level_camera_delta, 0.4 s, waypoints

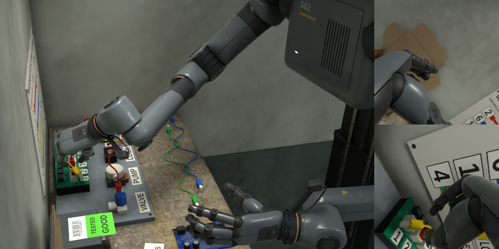R -283 678 1016, -22 84 50, -95 -6 -32, 12, tips 17 27 123, 25 66 125, 6 44 75, -13 40 67. L 61 570 719, -78 -8 62, 62 4 78, 96, tips 17 13 122, 29 -106 123, 6 -107 125, -18 -107 121. Base. Camera 788, 1 49 87, 100 -2 0

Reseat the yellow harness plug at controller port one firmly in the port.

R500501503471489485500t500500500i500499500m500500500r500500500 L500500500 B500500500
